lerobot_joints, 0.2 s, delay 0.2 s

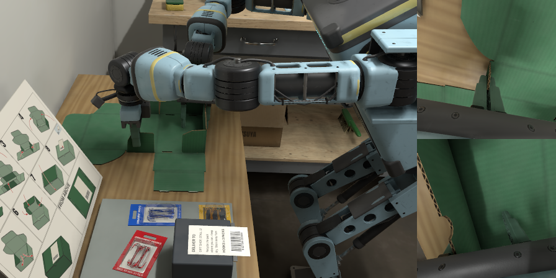R joints 124 21 -108 98 89 -65 -14, 499 -39 735, 2 14 -99, 100 1 2, 56. L joints 120 8 -100 47 -82 84 -140, 652 102 758, -7 0 -100, 3 -100 0, 3. Torso joints 305. Base. Camera 496 1166 1450, -3 -84 -54, -100 0 5
{"right_j1.pos": 124.4, "right_j2.pos": 21.1, "right_j3.pos": -107.8, "right_j4.pos": 97.9, "right_j5.pos": 89.2, "right_j6.pos": -64.7, "right_j7.pos": -14.1, "right_grip.pos": 51, "left_j1.pos": 120.4, "left_j2.pos": 7.8, "left_j3.pos": -100.1, "left_j4.pos": 46.5, "left_j5.pos": -82.2, "left_j6.pos": 83.5, "left_j7.pos": -140.3, "left_grip.pos": 2, "t1.pos": 304.7, "forward.pos": 0.0, "left.pos": 0.0, "turn_left.pos": 0.0}

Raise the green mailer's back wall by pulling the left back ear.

{"right_j1.pos": 123.1, "right_j2.pos": 20.7, "right_j3.pos": -108.1, "right_j4.pos": 96.3, "right_j5.pos": 90.2, "right_j6.pos": -64.5, "right_j7.pos": -15.8, "right_grip.pos": 51, "left_j1.pos": 121.3, "left_j2.pos": 9.3, "left_j3.pos": -100.0, "left_j4.pos": 49.8, "left_j5.pos": -82.1, "left_j6.pos": 83.9, "left_j7.pos": -138.6, "left_grip.pos": 0, "t1.pos": 304.3, "forward.pos": 0.0, "left.pos": 0.0, "turn_left.pos": 0.0}
